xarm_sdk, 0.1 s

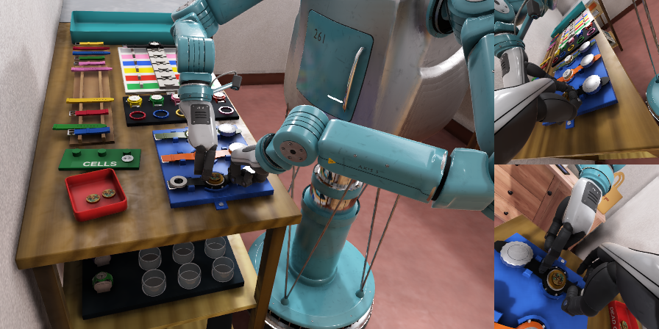R 459 51 844, 1 0 -100, 35 94 0, 15, tips 17 25 106, 17 68 107, 6 43 74. L 404 128 829, 0 -2 -100, -19 98 -2, 0, tips 33 -78 94, 29 -110 121, 5 -40 64. Base. Camera 735 593 1297, -47 -67 -57, -86 51 11
right.set_servo_cartesian([459.0, 51.3, 844.2, 179.9, 0.3, 159.3])
right.set_gripper_position(133)
right.move_thumb(17.0, 25.5, 106.3)
right.move_index(17.2, 68.0, 107.3)
right.move_middle(6.4, 43.1, 73.9)
left.set_servo_cartesian([403.6, 128.3, 828.8, -178.8, -0.1, -169.0])
left.set_gripper_position(0)
left.move_thumb(32.7, -78.5, 94.2)
left.move_index(28.9, -109.9, 121.5)
left.move_middle(5.4, -40.3, 64.0)
base.move(0.0, 0.0, 0.0)

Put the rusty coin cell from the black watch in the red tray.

right.set_servo_cartesian([437.6, 57.2, 844.2, 179.9, 0.3, 155.8])
right.set_gripper_position(131)
right.move_thumb(17.0, 25.1, 106.4)
right.move_index(17.1, 66.9, 107.1)
right.move_middle(6.6, 43.2, 74.3)
left.set_servo_cartesian([402.4, 132.4, 820.8, -181.1, -0.1, -169.1])
left.move_thumb(32.7, -78.4, 94.2)
left.move_index(27.1, -97.3, 125.1)
left.move_middle(5.4, -40.4, 64.2)
